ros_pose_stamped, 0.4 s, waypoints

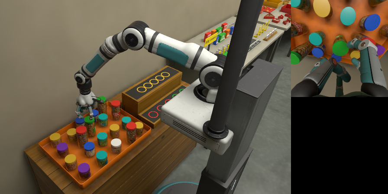R 669 208 184, 0 0 -100, 63 78 0, 63, tips 0 28 100, 43 -14 147, 27 36 147, -27 36 147, -43 -14 147. Base. Camera -261 839 1141, 50 -62 -61, -76 -65 4
pose: {position: {x: 0.6685, y: 0.2078, z: 0.1841}, orientation: {x: 0.335, y: 0.942, z: -0.001, w: 0.001}}
gripper: {position: 0.0629}
thumb: {thumb_x: 0.0000, thumb_y: 0.0280, thumb_z: 0.0997}
index: {index_x: 0.0427, index_y: -0.0139, index_z: 0.1467}
middle: {middle_x: 0.0266, middle_y: 0.0365, middle_z: 0.1468}
ring: {ring_x: -0.0266, ring_y: 0.0365, ring_z: 0.1468}
little: {little_x: -0.0427, little_y: -0.0139, little_z: 0.1467}
base: {forward: 0.0000, left: 0.0000, turn_left: 0.000}

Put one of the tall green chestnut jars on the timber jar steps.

pose: {position: {x: 0.6670, y: 0.2126, z: 0.1254}, orientation: {x: 0.335, y: 0.942, z: 0.000, w: 0.001}}
gripper: {position: 0.0627}
thumb: {thumb_x: 0.0000, thumb_y: 0.0280, thumb_z: 0.1005}
index: {index_x: 0.0424, index_y: -0.0138, index_z: 0.1467}
middle: {middle_x: 0.0269, middle_y: 0.0370, middle_z: 0.1470}
ring: {ring_x: -0.0269, ring_y: 0.0370, ring_z: 0.1470}
little: {little_x: -0.0433, little_y: -0.0140, little_z: 0.1470}
base: {forward: 0.0000, left: 0.0002, turn_left: 0.000}
